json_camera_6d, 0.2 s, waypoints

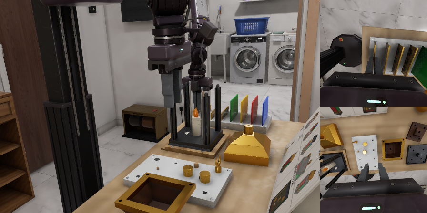R 28 -15 619, 6 95 29, -47 29 -83, 28. L 151 1 1150, 6 95 29, 88 9 -47, 3. Base. Camera 376, -6 -95 -29
{"right": {"position": [0.028, -0.015, 0.619], "rotation": [0.879, 0.085, -0.469, -0.473, 0.286, -0.833], "gripper": 0.028}, "left": {"position": [0.151, 0.001, 1.150], "rotation": [0.477, -0.287, 0.831, 0.877, 0.090, -0.473], "gripper": 0.003}, "base": [0.000, 0.000, 0.000]}

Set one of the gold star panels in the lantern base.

{"right": {"position": [0.028, -0.015, 0.619], "rotation": [0.879, 0.085, -0.470, -0.473, 0.286, -0.833], "gripper": 0.028}, "left": {"position": [0.151, -0.010, 1.146], "rotation": [0.478, -0.286, 0.831, 0.877, 0.090, -0.473], "gripper": 0.000}, "base": [0.000, 0.000, 0.000]}
